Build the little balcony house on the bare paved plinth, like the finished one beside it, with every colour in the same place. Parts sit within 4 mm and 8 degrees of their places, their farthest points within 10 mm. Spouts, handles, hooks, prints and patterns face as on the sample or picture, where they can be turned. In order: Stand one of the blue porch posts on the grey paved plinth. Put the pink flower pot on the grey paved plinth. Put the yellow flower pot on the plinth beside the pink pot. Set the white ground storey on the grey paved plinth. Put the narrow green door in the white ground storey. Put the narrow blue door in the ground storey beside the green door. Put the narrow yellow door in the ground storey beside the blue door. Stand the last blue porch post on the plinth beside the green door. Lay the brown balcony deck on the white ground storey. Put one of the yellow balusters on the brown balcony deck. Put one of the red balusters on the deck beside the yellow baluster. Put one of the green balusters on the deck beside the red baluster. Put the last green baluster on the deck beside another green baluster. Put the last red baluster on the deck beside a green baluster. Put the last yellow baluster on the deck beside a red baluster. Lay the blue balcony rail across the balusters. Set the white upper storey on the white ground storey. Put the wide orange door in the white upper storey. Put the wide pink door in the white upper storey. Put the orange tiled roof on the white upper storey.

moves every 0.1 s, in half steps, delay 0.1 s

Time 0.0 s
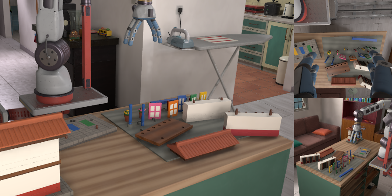C519 R499573630500600500583500556126t518426647i518574647m482574647r482426647e407486635

hold
B500501504
B500504515
B500508530
B500512545
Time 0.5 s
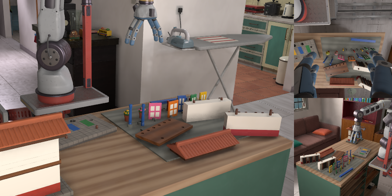C519 R501573635500600500581500558126t518426647i518574647m482574647r482426647e408486636

B501516557
B502518566
B502520572
B503521576
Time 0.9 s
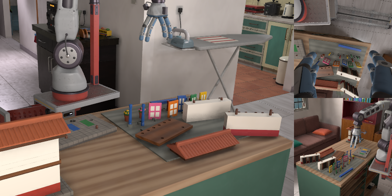C519 R517573667500600500568500573126t518426647i518574647m482574647r482426647e426486652

B505521576
B506519573
B506517566
B505514556
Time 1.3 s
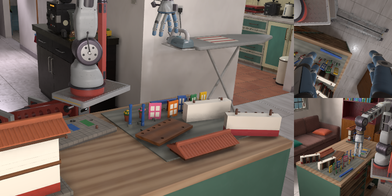C519 R526573700500600500553500585126t518426647i518574647m482574647r482426647e439486665

B504510543
B503506529
B502503514
hold
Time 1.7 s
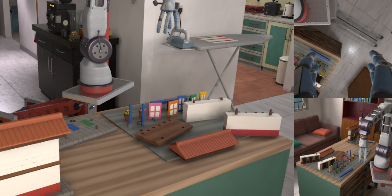C519 R529573720500600499543501590126t518426647i518574647m482574647r482426647e448486678

hold
hold
hold
hold
R500496496t500503500i500498500m500498500r500502500
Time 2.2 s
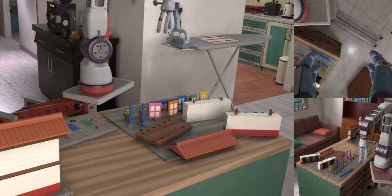C519 R529573720500600500543500590126t518426647i518574647m482574647r482426647e447486678

R499494492t500506500i500494500m500494500r500506500
R497494486t500509500i500491500m500491500r500509500
R498500478500500498500t500510500i500490500m500490500r500510500
R509506459498500496500t500509500i500490500m500490500r500510500
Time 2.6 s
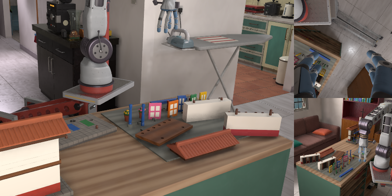C519 R529572717500600500543500590112t518436647i518564647m482564647r482436647e446486677

R524514440498500496500t500507500i500489500m500489500r500510500
R532522419498500496500t500505500i500489500m500489500r500511500
R531528404498500494500t500505500i500489500m500489500r500511500
R527530396496500494500t500506500i500489500m500489500r500511500
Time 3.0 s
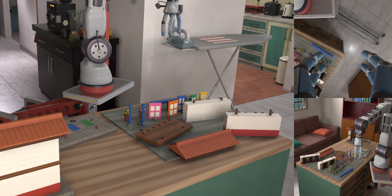C519 R535577701503600499543500590091t518444647i518551647m482551647r482449647e445486676

R522530394496500494500t500507500i500489500m500489500r500511500
R516532395496500494500t500508500i500489500m500489500r500511500
R508530393496500494500t500509500i500489500m500489500r500511500
R502530392496500494500t500509500i500489500m500489500r500511500
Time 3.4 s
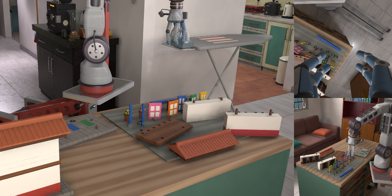C519 R538583679507600497543500590068t518454647i518538647m482538647r482462647e445486676

R496530392t500509500i500488500m500488500r500512500
R488528393498500494500t500508500i500488500m500488500r500512500
R482528393496500494500t500509500i500494500m500494500r500506500
R476528393496500494500t500510500i500494500m500494500r500506500
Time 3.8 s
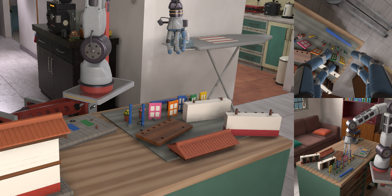C519 R537588659510599496543499590046t518464647i518526647m482526647r482474647e445486675

R472530396496500496500t500511500
R465528398496500496500t500505499i500498499m500498499r500502499
R459528401496500494500t500507498i500489497m500489497r500511497
R453530403496502494500t500502500i500499500m500499500r500501500
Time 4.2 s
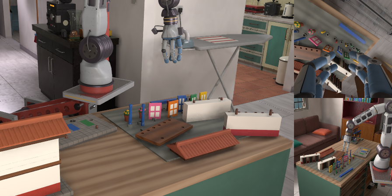C519 R529595635514599494543499590029t518475646i518520646m482520646r482479646e446486674

R447532406496502496500i500499500m500499500r500501500
R441534410496500496500t500506499i500493498m500493498r500507498
R438534412496500494500t500502500i500502500m500502500r500498500
R436538416496500494500t500501500
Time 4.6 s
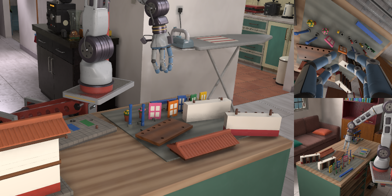C519 R517602616518598492543499590019t518480646i518515645m482515645r482484645e447486672

R438542416496500494500
R454542411496500496500i500503501m500503501r500497501
R471542404496500496500
R483546409498500496500
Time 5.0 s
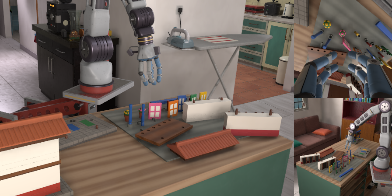C519 R508610597521597490543500590026t518479646i518521646m482521646r482479646e452487662

R486546423498502496500
R492540448
R494530472
R497516490498500500500
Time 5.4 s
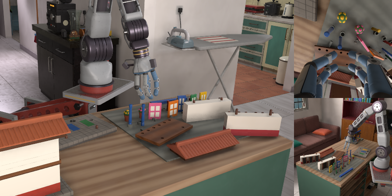C519 R505619586523597489544499590026t518479646i518521647m482521647r482479647e458490650

R500506496
hold
hold
R496506500
R494514498
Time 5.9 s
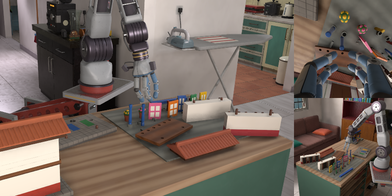C519 R505619585523597489544500590026t518479646i518521647m482521647r482479647e458490650

R494522498
R498526498
R500528500
R500526500
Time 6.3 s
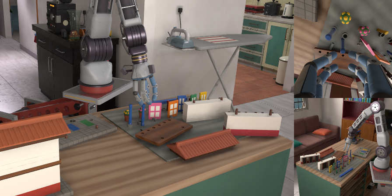C519 R504623585523597489544500590026t518479646i518521647m482521647r482479647e459491647

R500516500
hold
R500500500
hold
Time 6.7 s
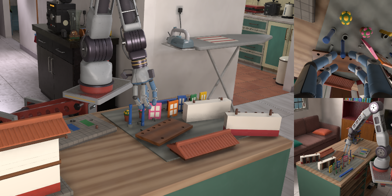C519 R504627585523597489544500590026t518479646i518521647m482521647r482479647e461492644

Rt500501500i500498500m500498500r500502500
Rt500505500i500495500m500495500r500505500
Rt500508500
Rt500504500i500495500m500495500r500505500
Rt500504500i500495500m500495500r500505500
Rt500504500i500495500m500495500r500505500
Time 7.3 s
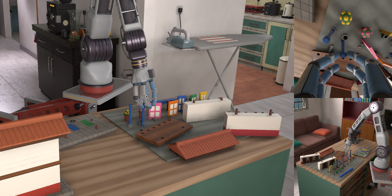C519 R504627585523597489544500590013t518485646i518515647m482515647r482485647e461492644

Rt500502500i500497499m500497499r500503499
Rt500505498i500492497m500493497r500507497
Rt500508496i500487494m500489495r500511495
hold
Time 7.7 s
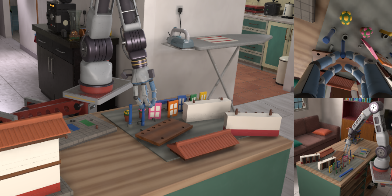C519 R504627585523597489544500590009t518488646i518513646m482507644r482492644e461492644

Rt500509497i500487495m500493497r500507497
hold
hold
R500486500
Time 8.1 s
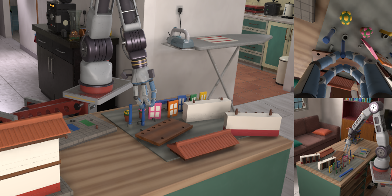C519 R504627585523597489544500590008t518488646i518512646m482506644r482494644e461492644

R500468500
R500444500t500508496i500489495m500495498r500505498
R498428500t500507497i500489496
R490412499500502500500m500496499r500504499
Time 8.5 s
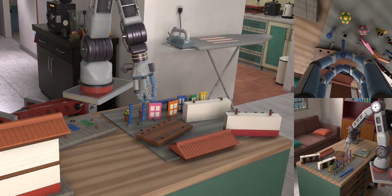C519 R504617585523597489544500590008t518488646i518512646m482506644r482494644e457490652

R479406491500508500500
R457416483500516500500m500495498r500505498
R434436475500524500500
R413462468500530500500
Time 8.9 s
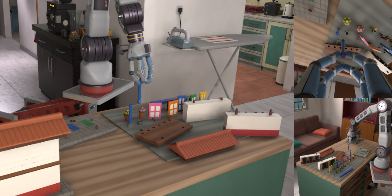C519 R496600582522597486553500585008t518488646i518513646m482506644r482494644e449487663

R403484463500534502500
R399506461500538502500i500490496m500496498r500504498
R397518459500538502500
R397524461498538502500
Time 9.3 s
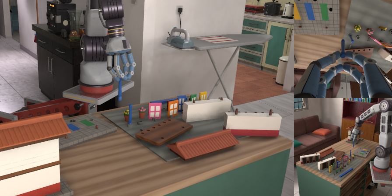C519 R475599574518597481573500569008t518488646i518513646m482506644r482494644e446487663

R399526461498538502500
R399526461498538502500
R399526459500538502500
R399524459500536502500
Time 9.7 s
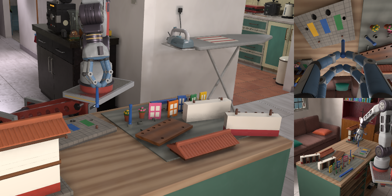C519 R456604567512597477587501550008t518488646i518513646m482506644r482494644e445487659

R401526459500536502500
R399528461500538502500
R401528461500538502500
R405530461500536502500
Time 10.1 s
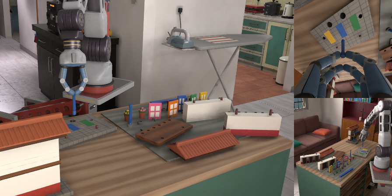C519 R433610557505597475598501522008t518488646i518513646m482506644r482494644e440490647

R413532464500532502500
R426534471498526502500
R442534478498522502500
R465532486500514502500
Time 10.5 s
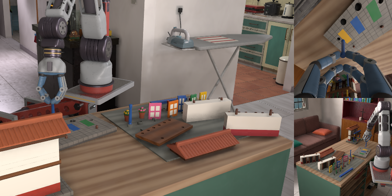C519 R417617551499597475600501502008t518488646i518513646m482506644r482494644e434494637

R481526491500506502500
R494514496500502502500
hold
hold
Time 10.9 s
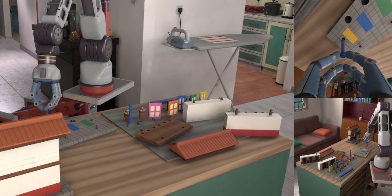C519 R414620550497597475600502499008t518488646i518513646m482506644r482494644e433495634

hold
R500504502
R502508502
R502512502
R500514500
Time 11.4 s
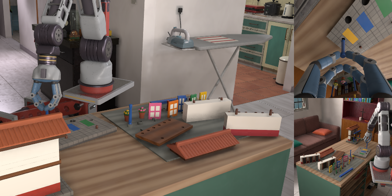C519 R415621550497597475600503499008t518488646i518513646m482506644r482494644e433495633

R500514500
R500514500
R500514500
R500514500
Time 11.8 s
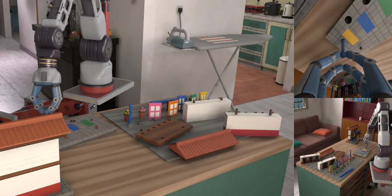C519 R415624550497597475600503499008t518488646i518513646m482506644r482494644e433496631

hold
hold
hold
R500506500
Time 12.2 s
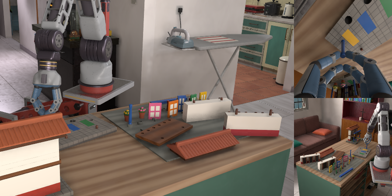C519 R415625550497597475600503499008t518488646i518513646m482506644r482494644e432497630

R500510500
R500510500
hold
hold
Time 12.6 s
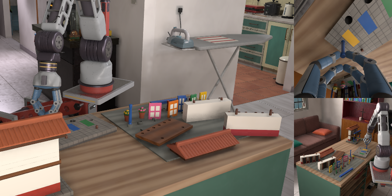C519 R415627550497597475600503499008t518488646i518513646m482506644r482494644e432497630

hold
R500500500t500504498i500495498m500498499r500502499
R500498500t500501500i500499500m500499500r500501500
Rt500499500i500501500m500501500r500499500
hold
Rt500499500i500501500m500501500r500499500
R500498500t500499500m500502500r500498500
R500488500t500495499i500505499m500505500r500495500
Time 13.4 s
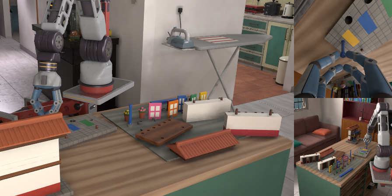C519 R415626550497597475600503499013t518486647i518515647m482508644r482492644e432497630

R500478500t500492500i500508500m500511501r500489501
R504474502500502500500t500489500i500511500m500515502r500485502
R511476507500506500500t500489500i500512500m500516502r500484502
R525476518500512500500t500492500i500508500m500512501r500488501
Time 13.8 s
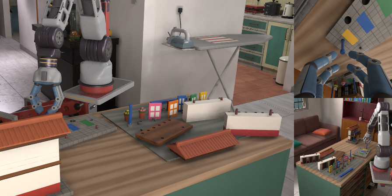C519 R415622550497597475600503498031t518476646i518523646m482520646r482480646e433496632

R542476531500520500500
R563480544500528500500
R576488553500534498500m500502500
R582496558500538498500
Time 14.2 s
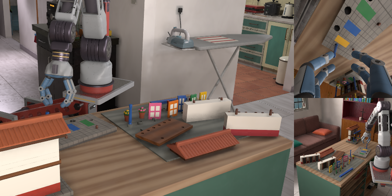C519 R427618559492597476598502479043t518471646i518529646m482529646r482471646e440491643

R584502558500540498500
R584506558500540498500
R584506556500538498500
R584506556500538498500
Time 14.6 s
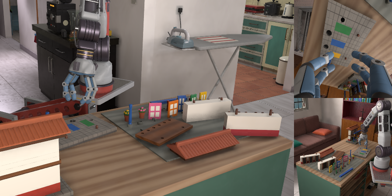C519 R445618571487597478588502453043t518470646i518529646m482530646r482471646e446489651

R584506556500540498500
R582506556500540498500
R582506556500540498500
R584506554500540498500
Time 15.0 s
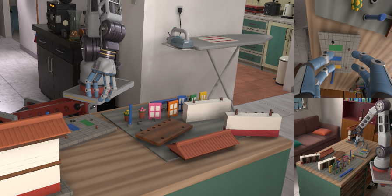C519 R460619582482597481574501433043t518470646i518529646m482530646r482471646e450488654

R584506554500538498500
R584508554500538498500
R582510556500540498500
R582516554502540498500
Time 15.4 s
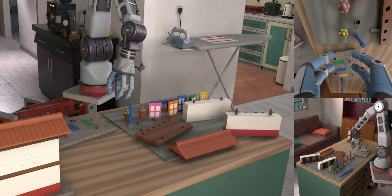C519 R479621595477596487550500414043t518470646i518529646m482530646r482471646e458489655

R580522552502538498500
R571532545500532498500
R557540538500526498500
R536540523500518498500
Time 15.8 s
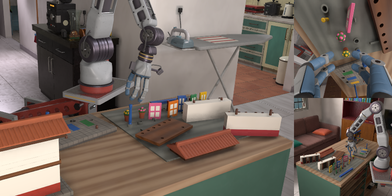C519 R494627605475596492529500404043t518470646i518529646m482530646r482471646e468492651

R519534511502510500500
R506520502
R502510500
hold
